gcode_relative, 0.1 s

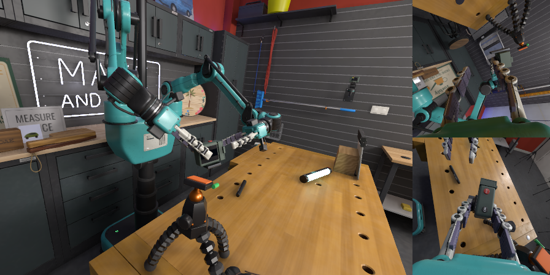R 659 -296 263, 47 61 -64, 87 -44 22, 42. L 654 -115 246, -29 -92 -27, 90 -36 26, 56. Camera 950 -692 450, -55 79 -28, 80 59 8

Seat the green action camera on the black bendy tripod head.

T1 G91 G1 X15.9 Y-10.3 Z11.1 A-2.2 B1.6 C-2.5 S32.1
T2 G91 G1 X1.0 Y4.4 Z0.2 A-0.4 B-0.3 C0.0 S96.2
